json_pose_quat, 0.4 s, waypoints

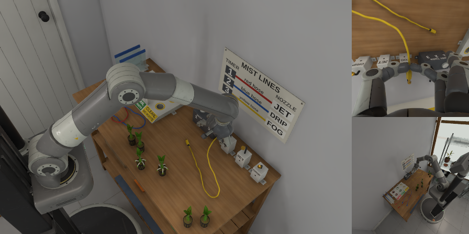R 718 -21 186, 11 23 -97, -22 95 20, 0, tips 0 -14 158, 30 96 176, 0 8 160, -30 101 174. Camera 240 -674 1258, 25 59 -77, 92 -39 0
{"arm": {"position": [0.718, -0.021, 0.186], "rotation": [0.066, -0.105, 0.986, 0.108], "gripper": 0.000, "thumb": [0.000, -0.014, 0.158], "index": [0.030, 0.096, 0.176], "middle": [0.000, 0.008, 0.160], "ring": [-0.030, 0.101, 0.174]}}

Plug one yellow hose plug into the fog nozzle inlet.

{"arm": {"position": [0.725, -0.020, 0.080], "rotation": [0.028, -0.143, 0.984, 0.107], "thumb": [0.000, -0.005, 0.153], "middle": [0.000, -0.006, 0.152]}}
